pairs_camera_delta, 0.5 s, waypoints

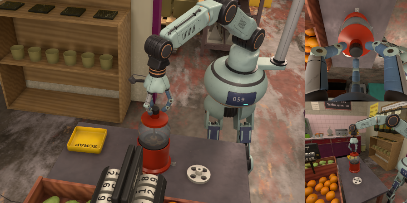R 10 24 1291, -4 82 57, 57 -45 69, 47, tips 0 -32 146, 27 15 147, -27 15 147. Camera 1786, 3 -83 -56

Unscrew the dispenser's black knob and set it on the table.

position x=+0 y=+0 z=+0 rotation rx=+0.0 ry=-0.1 rz=+0.0 grip=-19 thumb thumb_x=+0 thumb_y=+10 thumb_z=+0 index index_x=-9 index_y=-5 index_z=+0 middle middle_x=+9 middle_y=-5 middle_z=+0
